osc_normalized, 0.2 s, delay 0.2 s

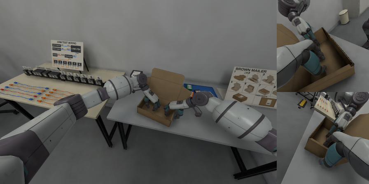R 688 -122 30, 0 0 -100, 26 97 0, 43, tips 22 34 153, 30 98 155, 6 97 155. L 737 45 22, -1 0 -100, 27 96 -1, 25, tips 22 -37 152, 30 -82 154, 6 -83 154. Base. Camera 202 20 654, 73 18 -66, 24 -97 0

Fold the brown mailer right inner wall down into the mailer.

[0.000, -0.014, -0.002, 0.023, 0.003, 0.000, 0.32, 0.000, 0.000, 0.000, 0.000, 0.000, 0.000, 0.000, 0.000, 0.000, 0.000, 0.000, 0.000, 0.000, 0.000, 0.000, 0.49, 0.000, 0.000, 0.000, 0.000, 0.000, 0.000, 0.000, 0.000, 0.000, 0.000, 0.000, 0.000]
